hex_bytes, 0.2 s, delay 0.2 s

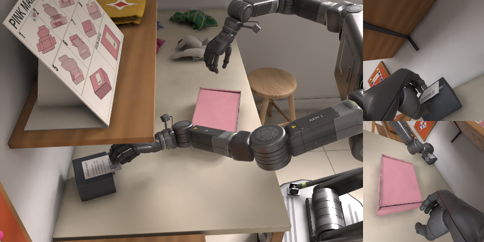R 129 807 1225, 0 100 0, -77 0 -64, 30, tips 15 25 124, 21 69 125, 4 69 125, -13 70 122, -27 72 109. L -221 863 810, -72 64 -25, 61 77 21, 30, tips 15 -24 124, 21 -69 126, 4 -69 125, -12 -70 122, -27 -72 109. Base. Camera 1750, -2 66 75, 100 2 0

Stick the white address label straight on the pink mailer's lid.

800800800800800800B1D8008008008008008008008008008008008008008008007FC7EA81E800800800B13800800800800800800800800800800800800800800800800800800
